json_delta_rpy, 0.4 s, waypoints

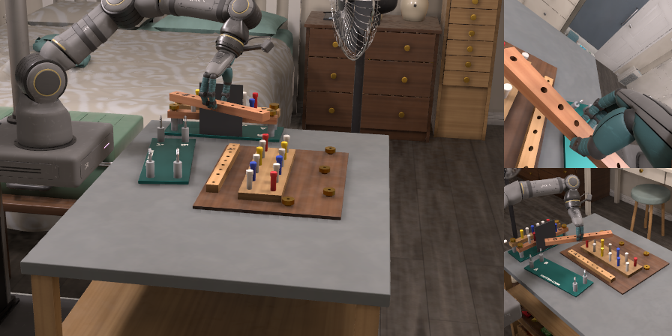R 500 -66 154, 0 0 -100, -52 -85 0, 22, tips 13 21 104, 18 55 105, 3 56 105. Base. Camera 834 -1861 662, -13 93 -34, 99 15 2

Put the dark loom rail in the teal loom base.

{"arm": {"position": {"x": -69.1, "y": 9.4, "z": -2.9}, "rotation": {"roll": -0.2, "pitch": 0.3, "yaw": -27.8}, "grip": 0.08, "thumb": {"thumb_x": 1.1, "thumb_y": 9.4, "thumb_z": -2.2}, "index": {"index_x": -0.7, "index_y": -5.2, "index_z": -0.9}, "middle": {"middle_x": 0.1, "middle_y": -3.0, "middle_z": -1.0}}, "base": {"forward": 0.0, "left": -0.1, "turn_left": 0.0}}
